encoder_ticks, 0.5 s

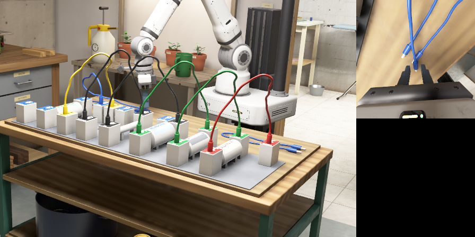R joints 15 27 119 4 39 -156, 481 -103 913, -8 7 -99, -67 -74 0, 28. Torso joints 512. Base. Camera 1876 1263 1424, -73 -63 -28, -66 75 6
2221,2356,3400,2097,2497,268,28,512,0,0,2048

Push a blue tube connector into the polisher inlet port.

2226,2388,3399,2115,2476,264,28,512,0,0,2048
